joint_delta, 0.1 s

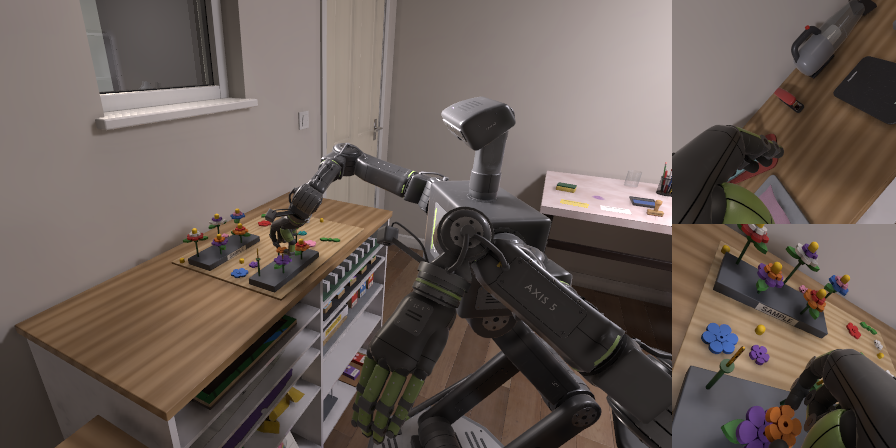R joints 107 38 -105 108 69 -102 121, 496 -219 98, 1 -1 -100, 57 -82 2, 16, tips 17 26 106, 18 68 107, 7 45 63, -10 43 56, -22 42 51. L joints 83 93 -45 124 76 -107 62, 336 455 235, 0 0 -100, -77 -64 0, 96, tips 15 12 123, 21 -106 124, 4 -106 125, -13 -107 122, -28 -104 102. Torso joints 363. Base. Camera 449 826 637, -10 -91 -40, -99 10 1

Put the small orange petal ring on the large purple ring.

R495499499500496503502485t500505498i501494498m500500500r500500500l501499501 L500500500498500501498500 B500500500
